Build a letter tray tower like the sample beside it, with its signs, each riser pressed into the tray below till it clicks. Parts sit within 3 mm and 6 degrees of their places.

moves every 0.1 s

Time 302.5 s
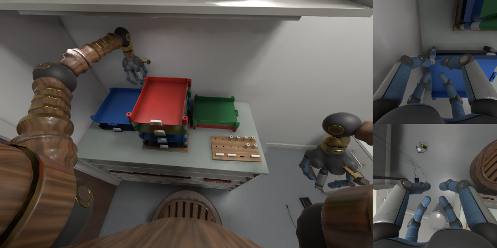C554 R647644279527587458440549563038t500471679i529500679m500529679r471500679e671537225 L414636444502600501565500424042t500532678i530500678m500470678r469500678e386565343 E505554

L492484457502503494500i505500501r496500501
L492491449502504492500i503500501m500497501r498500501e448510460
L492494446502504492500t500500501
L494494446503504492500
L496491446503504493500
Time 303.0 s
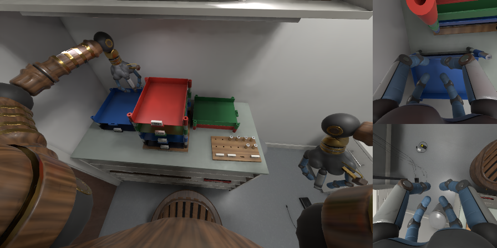C554 R647645280527587458440549563038t500471679i529500679m500529679r471500679e672538226 L412631416514599508559498420048t500534679i533500679m500466679r466500679e358568320 E505554

L498486448503504494500
L500482449503504495500
L502478450503503496500
L504475452502503497500
L506473454502503498500
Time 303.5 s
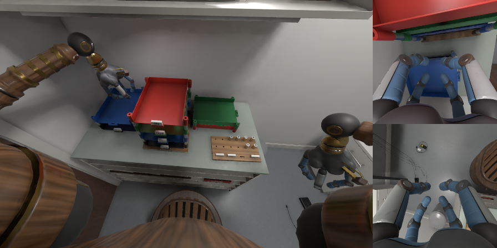C554 R647645280527587458440549563038t500471679i529500679m500529679r471500679e672538226 L413619390521597514554501416048t500533679i534500679m500466679r466500679e342568296 E505554

L509471456501503499500
L513470458500502499500
L517470459499502499500
L520471459498502500500
L525473461497502500500
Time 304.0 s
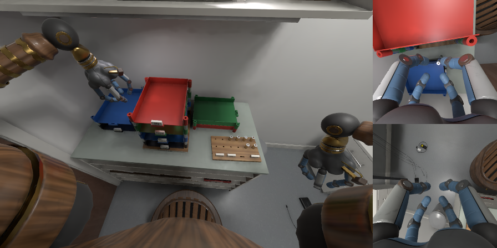C554 R647645280527587458440549563038t500471679i529500679m500529679r471500679e672538227 L422603367521597514551502414048t500533679i534500679m500466679r466500679e337560284 E505554

L529476462495502500500
L533480463492501501500
L537484465491501501500
L541488468490501501500
L543491469489500501500
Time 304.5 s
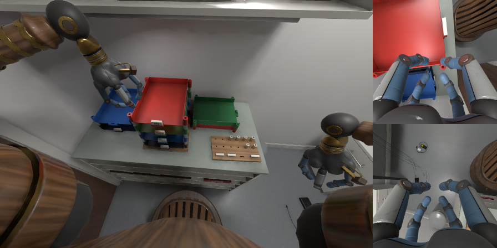C554 R647645280527587458440549563038t500471679i529500679m500529679r471500679e672538227 L442595348518598500550491414048t500533679i534500679m500466679r466500679e342548292 E505554

L544494469489500501500
L545497471490500501500
L546499472491500502500
L546502472492499503500e533480538
L547504473493498503500e537481538
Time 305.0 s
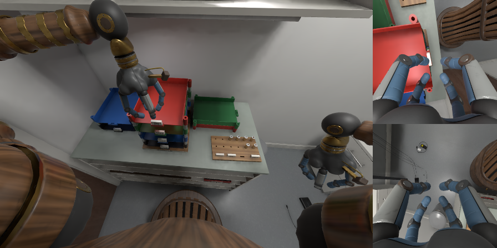C554 R647644280527587458440549563038t500471679i529500679m500529679r471500679e672537226 L467594332512598484553480417048t500533679i534500679m500466679r466500679e356535312 E505554

L547505473494498503500e540482538
L547508473496498504500
L546510472498497504500
L546512473501497505500
L545513473503497506500
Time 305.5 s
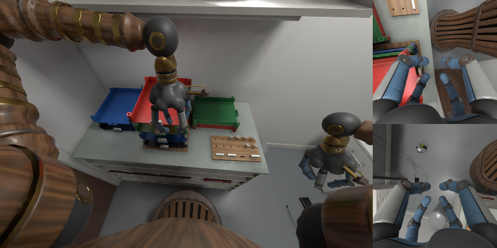C554 R647644280527587458440549563038t500471679i529500679m500529679r471500679e671537226 L492599318503598482559484421048t500533679i534500679m500466679r466500679e383523332 E505554

L543514474504496506500
L541515475506496505500e567475519
L538516477507497505500e568481516
L536517479507497505500e567502521
L535518481508497504500e568521525
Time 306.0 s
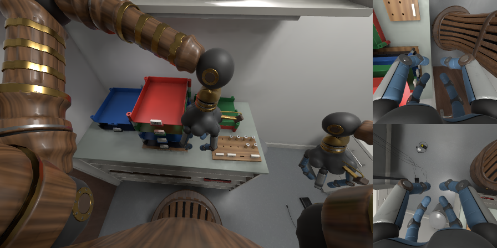C554 R646644280527587458440549563038t500471679i529500679m500529679r471500679e671537227 L513608306491599493565501424048t500533679i534500679m500466679r466500679e421513345 E505554

L534521483509497504500e571531523
L534523484509497505500e573537519
L535526484510497505500e575545514
L536530486511497504500e574543506
L536535491510498504500e568530496
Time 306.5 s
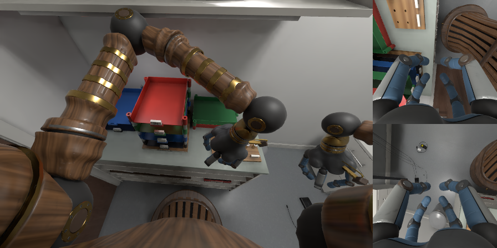C554 R646644280527587458440549563038t500471679i529500679m500529679r471500679e671537226 L533624299480598510569521430048t500533679i534500679m500466679r466500679e461534353 E505554

L534539496509498503500e559520490
L530541503507499501500e545521491
L526542509505500499500
L522543517502500497500
L518543522499501495500
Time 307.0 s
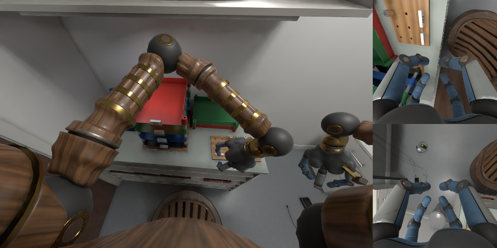C554 R646644280527587458440549563038t500471679i529500679m500529679r471500679e670537227 L548648305478596518569528434048t500533679i534500679m500466679r466500679e483547350 E505554

L513541528496502493500
L509539533493503491500
L504534535491503489500
L500528535490503488500
L498519528491503490500
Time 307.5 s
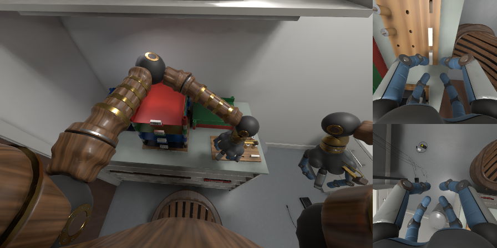C554 R646644280527587458440549563038t500471679i529500679m500529679r471500679e671537226 L553667321494600504569507428048t500533679i534500679m500466679r466500679e468562356 E505554

L497510519493502493500
L498504510497501496500
hold
L499499499500500499500
hold
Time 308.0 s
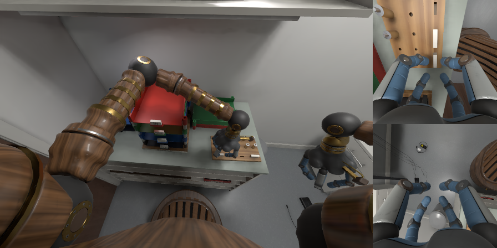C554 R646644280527587458440549563038t500471679i529500679m500529679r471500679e670537226 L553669325499600499568500427048t500533679i534500679m500466679r466500679e459566358 E505554

hold
hold
L498500500
L497500500
hold
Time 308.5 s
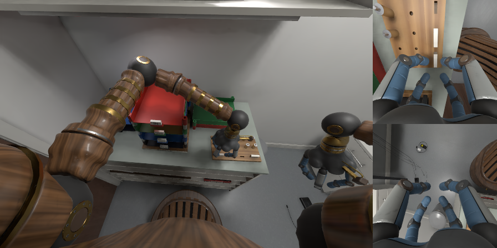C554 R646644280527587458440549563038t500471679i529500679m500529679r471500679e671537226 L552669325500600499568500427048t500533679i534500679m500466679r466500679e459566358 E505554

hold
L499505498501500500500
L499512497
L499520498
L498525499
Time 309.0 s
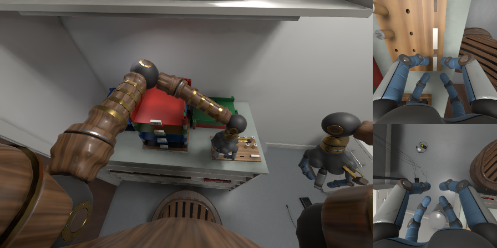C554 R646644280527587458440549563038t500471679i529500679m500529679r471500679e671537226 L552676325499600500568500427048t500533679i534500679m500466679r466500679e460569358 E505554

L498525499501501499500
L499520498
L499511499500500500500
hold
hold
hold
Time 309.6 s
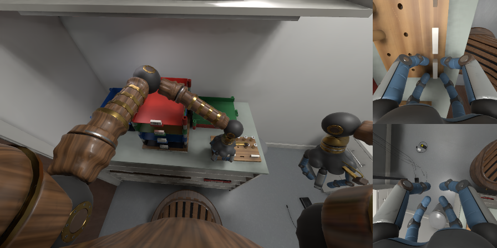C554 R646644280527587458440549563038t500471679i529500679m500529679r471500679e671537226 L552683325500600500568500426048t500533679i534500679m500466679r466500679e461574357 E505554

L499499499
hold
L500499498
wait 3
Lt500494500i495500500m500506500r505500500
Lt500488500i489500500m500511500r511500500
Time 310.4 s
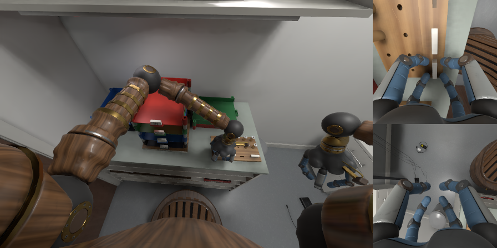C554 R646644280527587458440549563038t500471679i529500679m500529679r471500679e671537226 L552683324500600500568500426043t500531679i532500679m500468679r468500679e461574357 E505554

Lt500487500i488500500m500512500r512500500
Lt500487500i487500500m500513500r513500500
Lt500494500i487500500m500513500r513500500
Lt500496499i497500499m500506499r506500499
Lt500495497i495501497m500505497r504500497
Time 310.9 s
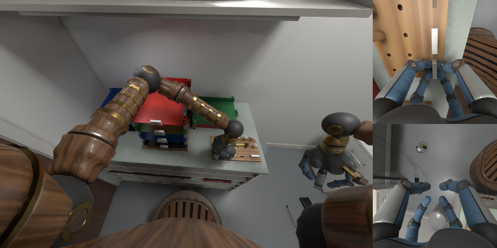C554 R646644280527587458440549563038t500471679i529500679m500529679r471500679e671537226 L552683324500600500568500426018t500519680i520499680m501481681r481501680e461574357 E505554

Lt500490494i489502492m499511492r510499492
Lt500486492i481502489m498518489r517498489
Lt500486492i480503488m498519488r517498489
L498493499i481504489m497517490r515497492
L498482500i485508491m494515491r511493494
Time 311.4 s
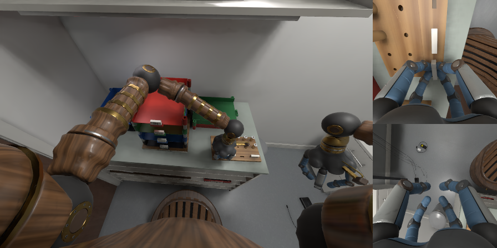C554 R646644280527587458440549563038t500471679i529500679m500529679r471500679e671537226 L552681324500600500568500426012t500516678i516495677m503484677r486504676e461574357 E505554

L499472500i485509491r510492495
L499465499i485510491
L500458496502500502500i485511491m494515491r510491494
L501453494505500506500
L502452490507500510500i485513491m493515491r510490494
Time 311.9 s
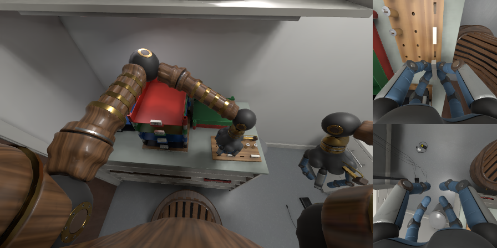C554 R646644280527587458440549563038t500471679i529500679m500529679r471500679e671537226 L553659323494600505567508427012t500516678i516496677m503484677r486504676e463560357 E505554

L502457488510499514500
L501461488511499515500t501488493i485514491r510489494
L498462488511499515500
L492460488512499515500t501488493m492515491r510487495
L487457490512499514500
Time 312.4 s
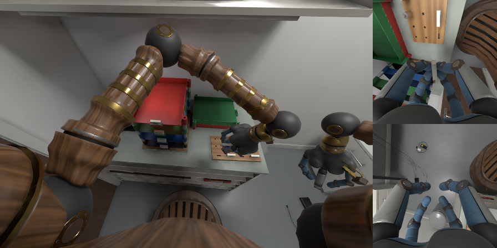C554 R646644280527587458440549563038t500471679i529500679m500529679r471500679e670537227 L550637318468591525562540433012t500516678i516496677m503484677r486503676e484541348 E505554

L480455493510500512500
L472456497507500508500t501488493m491515491r510487494
L466458502504499504500
L461461506501499501500t501487493m490516491
L457465509499500498500t501487493
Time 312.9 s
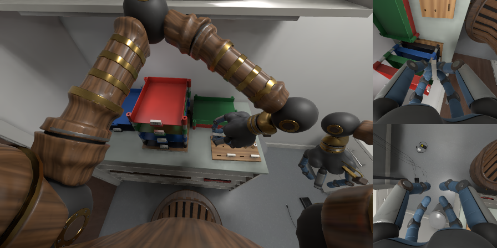C554 R646644280527587458440549563038t500471679i529500679m500529679r471500679e670537227 L533613319461586533559550437012t500516678i516496677m503484677r486503676e477522345 E505554

L455468511498500496500t501487493
L455470512497499495500t501487493m489516490
L455474512496500495500t501487493e430498508
L454477513495500494500t502487493e427509507
L454479515495500494500t502487492
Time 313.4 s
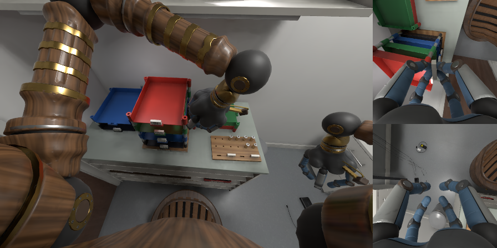C554 R646644280527587458440549563038t500471679i529500679m500529679r471500679e671537226 L509598326473592527564538433012t500515678i516496677m503484677r486503676e438516348 E505554

L455481515496500494500t502487492m488516490
L455484515496500495500t502487492
L454485515495500495500t502487493
L452487516495500495500t502487492
L449489518496500495500t502487492
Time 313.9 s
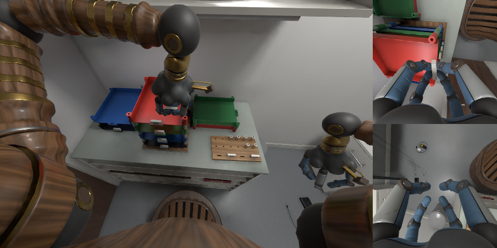C554 R647644280527587458440549563038t500471679i529500679m500529679r471500679e671537226 L484590335484597519567524430012t500515678i516496677m502484678r486503676e396522340 E505554

L448491518496500496500t502487492m488516490
L449494518496500497500t502487492
L449497518496500498500t502487492
L449500518497500498500t502487492e454517463
L449503518497500499500t502487492e458498454
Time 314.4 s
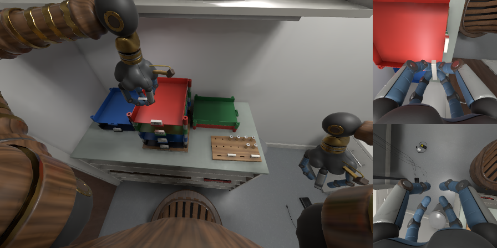C554 R647644280527587458440549563038t500471679i529500679m500529679r471500679e671537226 L456589345491599511568514428012t500515678i516496677m502484678r486503676e364536321 E505554

L449505518497500499500t502487492e464487450
L450509518498500499500t502487492e469493454
L450512517498501499500t502487492e474509464
L452517517498501499500t502487492
L453521517499500499500t503487492
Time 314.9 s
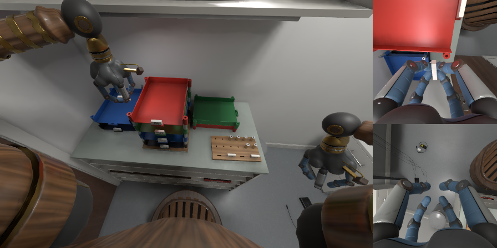C554 R647644280527587458440549563038t500471679i529500679m500529679r471500679e672537227 L429596355494600506567508426012t500515678i516496677m502484678r486503676e346538298 E505554

L455525516499500500500t503487492
L457529514499500500500t503487492
L460533512499500499500t503486492
L463535511t503486492
L465538511500500499500t503487492
